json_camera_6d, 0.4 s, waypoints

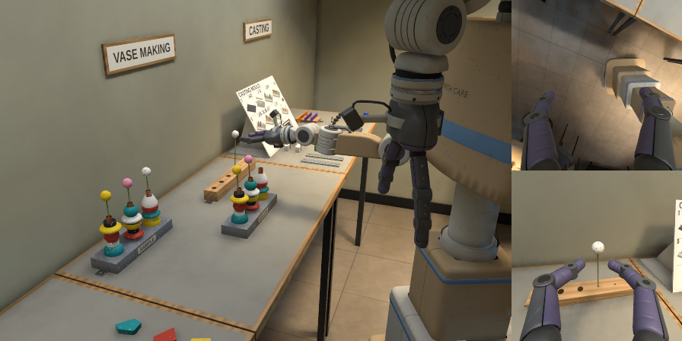R -27 -116 1511, -82 -1 58, 55 -32 77, 34, tips 0 -26 146, 0 25 147. L 195 50 590, 1 93 38, -3 -38 93, 126, tips 0 75 146, 0 -74 147. Base. Camera 640, -1 -93 -38
{"right": {"position": [-0.027, -0.116, 1.511], "rotation": [-0.177, -0.948, -0.265, 0.549, -0.319, 0.773], "gripper": 0.034, "thumb": [0.000, -0.026, 0.146], "index": [0.000, 0.025, 0.147]}, "left": {"position": [0.195, 0.050, 0.590], "rotation": [-0.999, 0.021, -0.026, -0.032, -0.377, 0.926], "gripper": 0.126, "thumb": [0.000, 0.075, 0.146], "index": [0.000, -0.074, 0.147]}, "base": [0.000, 0.000, 0.000]}

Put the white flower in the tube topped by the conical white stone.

{"right": {"position": [-0.066, -0.128, 1.536], "rotation": [-0.178, -0.948, -0.263, 0.552, -0.317, 0.771], "gripper": 0.034, "thumb": [0.000, -0.026, 0.146], "index": [0.000, 0.026, 0.147]}, "left": {"position": [0.195, 0.050, 0.590], "rotation": [-0.999, 0.022, -0.025, -0.032, -0.378, 0.925], "gripper": 0.126, "thumb": [0.000, 0.075, 0.146], "index": [0.000, -0.074, 0.147]}, "base": [0.000, 0.000, 0.000]}
